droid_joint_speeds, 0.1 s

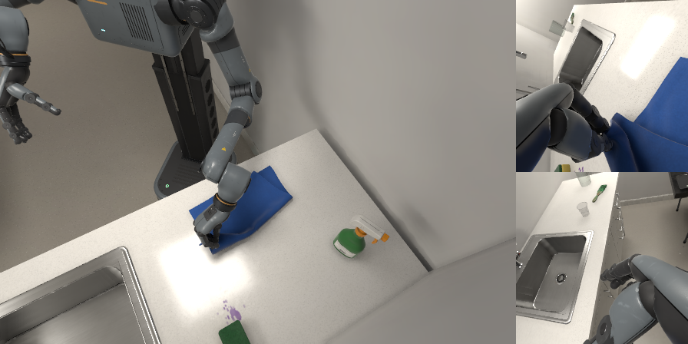R joints 45 62 -26 133 -123 90 -44, 476 -66 1264, 33 69 -65, 61 -68 -41, 96, tips 17 -13 122, 29 106 124, 6 107 125, -18 107 121. L joints -2 24 7 105 41 -65 -57, 544 380 974, 28 25 -93, -68 73 -1, 0, tips 16 -41 124, 24 -54 126, 6 -44 123, -13 -47 121. Torso joints 836. Camera 781 560 1890, -47 -11 -88, -28 96 3

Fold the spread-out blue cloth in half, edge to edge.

[0.00, 0.01, 0.02, 0.01, 0.02, 0.00, 0.00, 0.00, 0.000, 0.000, 0.000, 0.000, 0.000, 0.000, 0.000, 0.000, 0.000, 0.000, 0.000, 0.000, -0.26, -0.29, -0.11, 0.40, -0.34, -0.06, 0.11, 1.00, 0.000, 0.000, 0.000, 0.000, 0.000, 0.000, 0.000, 0.000, 0.000, 0.000, 0.000, 0.000, -0.006]
